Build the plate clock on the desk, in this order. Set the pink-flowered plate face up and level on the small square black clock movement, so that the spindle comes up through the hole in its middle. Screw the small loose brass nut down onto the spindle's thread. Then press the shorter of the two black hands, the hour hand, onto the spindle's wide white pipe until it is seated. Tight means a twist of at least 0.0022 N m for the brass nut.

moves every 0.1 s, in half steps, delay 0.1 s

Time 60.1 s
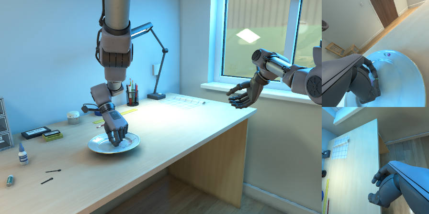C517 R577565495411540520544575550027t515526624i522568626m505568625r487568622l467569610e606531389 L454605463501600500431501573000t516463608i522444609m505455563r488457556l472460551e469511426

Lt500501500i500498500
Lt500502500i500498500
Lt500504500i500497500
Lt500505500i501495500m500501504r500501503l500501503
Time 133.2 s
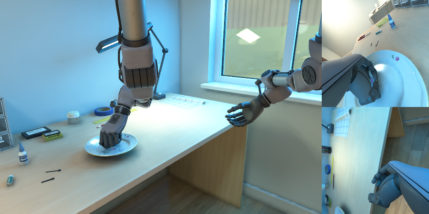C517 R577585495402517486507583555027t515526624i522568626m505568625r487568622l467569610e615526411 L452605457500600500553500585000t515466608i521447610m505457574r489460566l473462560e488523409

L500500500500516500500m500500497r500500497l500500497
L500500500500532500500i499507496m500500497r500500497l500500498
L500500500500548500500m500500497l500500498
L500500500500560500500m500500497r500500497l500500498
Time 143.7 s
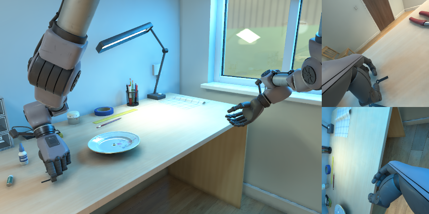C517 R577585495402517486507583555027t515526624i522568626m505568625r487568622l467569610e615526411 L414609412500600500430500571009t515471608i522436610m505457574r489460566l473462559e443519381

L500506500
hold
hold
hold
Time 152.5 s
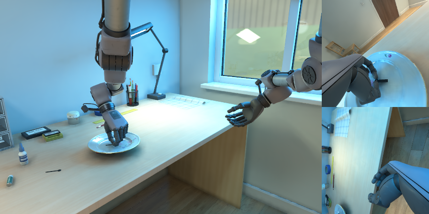C517 R577585495402517486507583555027t515526624i522568626m505568625r487568622l467569610e615526411 L454604462500600500430500572000t515465609i522445610m505456565r488458558l472461552e470513424

Lt500501500i500499500
hold
Lt500501500i500498500
Lt500502500i500498500
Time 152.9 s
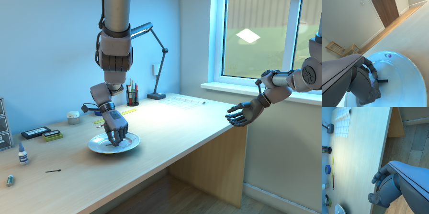C517 R577585495402517486507583555027t515526624i522568626m505568625r487568622l467569610e615526411 L454604462500600500430500572001t515466609i522445610m505456565r488458558l472461552e470514423

Lt500504500i500496500
Lt501506500i501492500m500500503r500501502l500501502
Li501492500m500501506r500501505l500501504
Lt500503500m500500506r500501505l500501505
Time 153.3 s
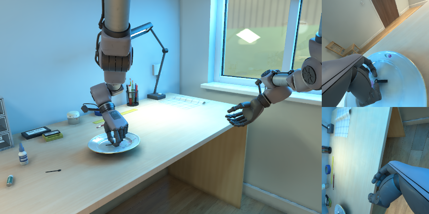C517 R577585495402517486507583555027t515526624i522568626m505568625r487568622l467569610e615526411 L454604462500600500430500572009t515471609i522439609m505456566r488458559l473461553e470514423

Lm500500505r500501505l500501505
Lm500500504r500501504
hold
Lt500499500l500500501
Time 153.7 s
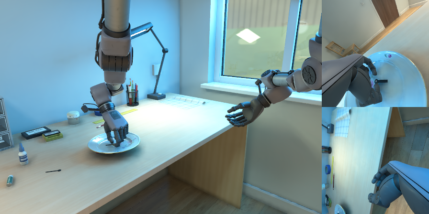C517 R577585495402517486507583555027t515526624i522568626m505568625r487568622l467569610e615526411 L454604462500600500430500572012t515473609i523435610m505457573r489460565l473462559e470514423

L500496500
L500482502
L500468500
L500458498
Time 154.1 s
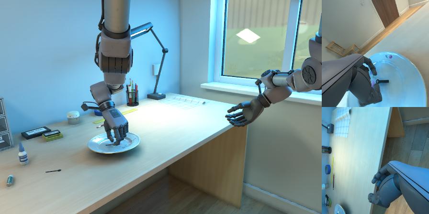C517 R577585495402517486507583555027t515526624i522568626m505568625r487568622l467569610e615526411 L454602462500600500430500572011t515472609i523435610m505457574r489460566l473462559e470515421

L500454498
L500448500
L500450500
L500468500
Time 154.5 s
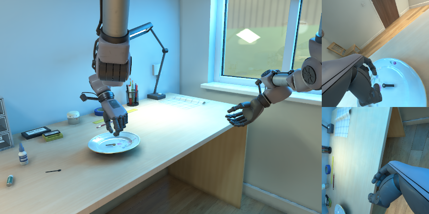C517 R577585495402517486507583555027t515526624i522568626m505568625r487568622l467569610e615526411 L455592462500600500430500572011t515472609i523435610m505457574r489460566l473462559e469519414

hold
hold
hold
R500496500 L498496500
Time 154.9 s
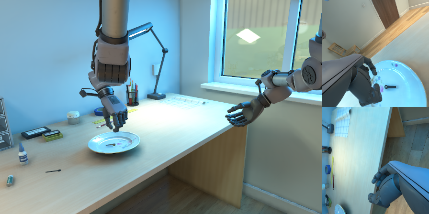C517 R577585495402517486507583555027t515526624i522568626m505568625r487568622l467569610e615526411 L454589462500600500430500572011t515472609i523435610m505457574r489460566l473462559e469520412

R500486500e500484500 L498486500e498486498
R500470500e500468500 L500470500e500468498
R500454500e500458498 L502456502502500500500e500458496
R500444500e503456494 L502446502e499460494
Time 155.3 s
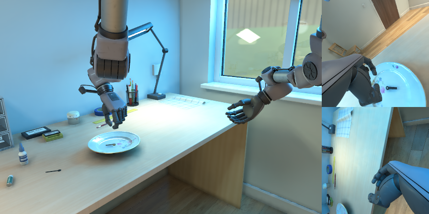C517 R577581495402517486507583555027t515526624i522568626m505568625r487568622l467569610e615523411 L454585462500600500430500572011t515472609i523435610m505457574r489460566l473462559e469517412

R500450500e502456498 L500448498e499456496
R500456500e500456500 L498456498e498456500
R500456502e500456500 L498456500e500456502
R500456500e500456500 L500456502e500456502
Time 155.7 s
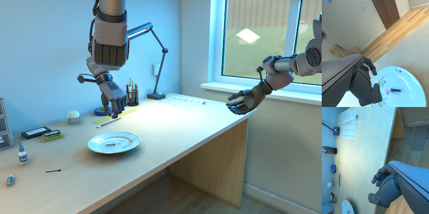C517 R577570495402517486507583555027t515526624i522568626m505568625r487568622l467569610e615514410 L454574462500600501430499572011t515472609i523435610m505457574r489460566l473462559e469508411

R500458500e500456500 L502456500e500456502
R500460500e500456502 L500460500e500456502
R500470500e497456506 L500470500e501454506
R500484500e497472506 L500484500e501472506
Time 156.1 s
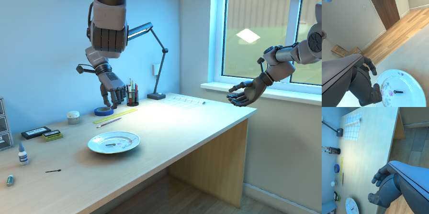C517 R577561495402517486507583555027t515526624i522568626m505568625r487568622l467569610e615505410 L454565462500600501430499572011t515472609i523435610m505457574r489460566l473462559e469499411

hold
hold
hold
hold
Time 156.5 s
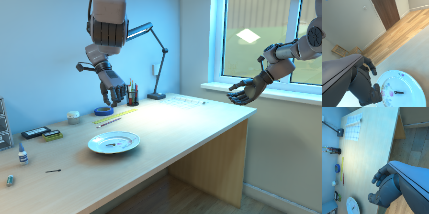C517 R577560495402517486507583555027t515526624i522568626m505568625r487568622l467569610e615501411 L454564462500600500430500572011t515472609i523435610m505457574r489460566l473462559e469495412

R500500500
hold
hold
hold
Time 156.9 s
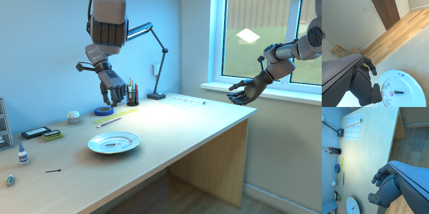C517 R577560495402517486507583555027t515526624i522568626m505568625r487568622l467569610e615501411 L454564462500600501430499572011t515472609i523435610m505457574r489460566l473462559e469495412

hold
hold
hold
hold
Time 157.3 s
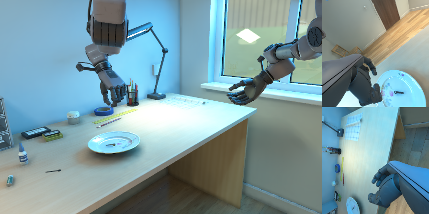C517 R577560495402517486507583555027t515526624i522568626m505568625r487568622l467569610e615501411 L454564462500600501430499572011t515472609i523435610m505457574r489460566l473462559e469495412

done
